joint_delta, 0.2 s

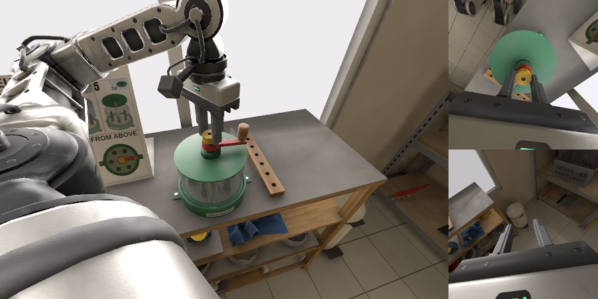R joints 17 56 24 113 -99 85 -12, 461 -376 239, 72 39 -57, 47 -88 -1, 42. L joints 82 80 -60 131 -76 108 -127, 298 310 184, 0 1 -100, -2 100 1, 31. Torso joints 326. Base. Head 46 42. Camera 98 60 426, 52 54 -67, 72 -69 0

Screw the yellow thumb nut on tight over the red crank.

R500500500500500500500500 L500502501501501500489469 B500500500 E499500
